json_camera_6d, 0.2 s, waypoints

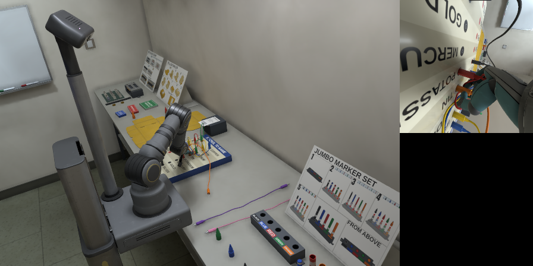R -50 102 1877, 68 27 69, -63 -27 73, 2, tips 14 29 90, 15 49 92, 5 37 54. Base. Camera 981, -14 -88 -45
{"arm": {"position": [-0.050, 0.102, 1.877], "rotation": [-0.381, 0.924, 0.016, -0.631, -0.273, 0.726], "gripper": 0.002, "thumb": [0.014, 0.029, 0.090], "index": [0.015, 0.049, 0.092], "middle": [0.005, 0.037, 0.054]}, "base": [0.000, 0.000, 0.000]}

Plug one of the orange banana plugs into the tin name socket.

{"arm": {"position": [-0.052, 0.097, 1.871], "rotation": [-0.378, 0.926, 0.012, -0.634, -0.269, 0.725], "gripper": 0.013, "thumb": [0.014, 0.021, 0.091], "index": [0.014, 0.058, 0.091], "middle": [0.005, 0.037, 0.062]}, "base": [0.000, 0.000, 0.000]}
